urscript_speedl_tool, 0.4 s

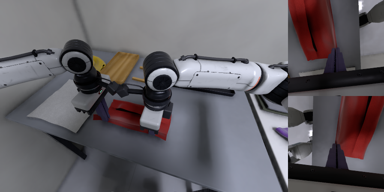R 31 399 191, 0 100 0, 29 0 96, 2. L -150 400 247, 0 100 0, -30 0 -95, 2. Base. Head 0 48. Camera 466, 0 74 67, 100 0 0

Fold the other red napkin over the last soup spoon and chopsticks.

speedl(in_tool([0.000, 0.080, -0.058, 0.00, 0.00, 0.00]), a=5) # right
rq_move(249) # right
speedl(in_tool([-0.001, -0.081, -0.058, 0.00, 0.00, 0.00]), a=5) # left
rq_move(249) # left
set_base([0.000, 0.000, 0.000])
set_head([0.00, 0.00])
